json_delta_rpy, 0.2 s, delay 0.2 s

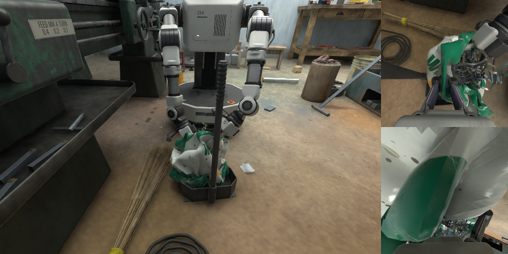R 600 -36 170, 37 52 -77, -91 1 -42, 91. L 656 19 267, 14 -65 -74, -98 -21 0, 1. Camera 1303 -1 733, -85 -8 -52, -10 100 0

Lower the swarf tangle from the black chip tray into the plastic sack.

{"right": {"position": {"x": 0.5, "y": -0.3, "z": -5.2}, "rotation": {"roll": 0.0, "pitch": 0.6, "yaw": -0.4}, "grip": 0.85}, "left": {"grip": 0.00}}
